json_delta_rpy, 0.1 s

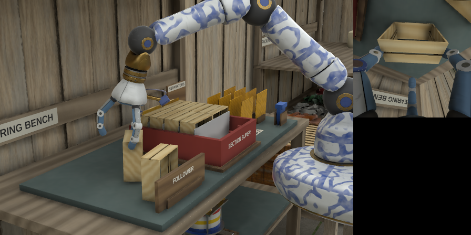R 542 367 992, 22 14 -97, -11 99 12, 104, tips 0 -68 147, 56 37 146, -39 22 147. Base. Camera -204 1318 1373, 50 -82 -27, -86 -51 -1

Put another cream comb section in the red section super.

{"arm": {"position": {"x": -0.4, "y": -0.1, "z": 6.3}, "grip": 0.62}}
